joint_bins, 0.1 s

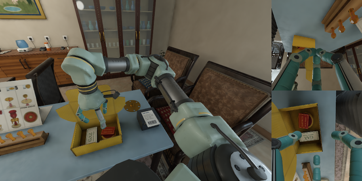R joints 100 29 -79 113 -120 125 100, 419 -95 221, 0 0 -100, -54 84 0, 75, tips 0 -46 147, 39 23 147, -39 23 147. L joints 88 47 -77 63 -91 102 19, 599 264 189, 4 -64 -76, 84 43 -32, 0, tips 0 6 148, 6 -5 148, -8 -5 147. Torso joints 265. Base. Head -37 34. Camera 96 -52 563, 66 -50 -57, -60 -80 0

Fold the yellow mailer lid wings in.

128 128 128 128 128 128 128 136 128 128 128 128 128 128 128 128 128 128 128 128 129 128 128 129 0 128 128 128 128 128 128 128 128 128 128 129 138 116 128 128
